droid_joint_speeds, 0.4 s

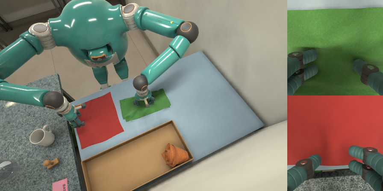R joints 109 69 -82 112 -86 80 -121, 477 -177 89, 3 0 -100, 99 16 3, 37, tips 0 -28 146, 12 26 146, -12 26 147. L joints 113 68 -99 116 -90 69 -17, 451 191 24, 0 4 -100, 3 -100 -4, 48, tips 0 33 145, 12 -32 147, -12 -32 146. Torso joints 403. Base. Camera 804 137 833, -44 7 -89, 25 97 -5

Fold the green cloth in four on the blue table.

[0.00, 0.00, 0.00, 0.00, 0.00, 0.00, 0.00, 0.71, 0.000, 0.000, 0.000, 0.000, 0.000, 0.000, 0.000, 0.000, 0.000, -0.04, -0.02, -0.01, -0.02, -0.04, -0.03, 0.01, 0.62, 0.000, 0.000, 0.000, 0.000, 0.000, 0.000, 0.000, 0.000, 0.000, 0.000, 0.000, 0.000, 0.000]
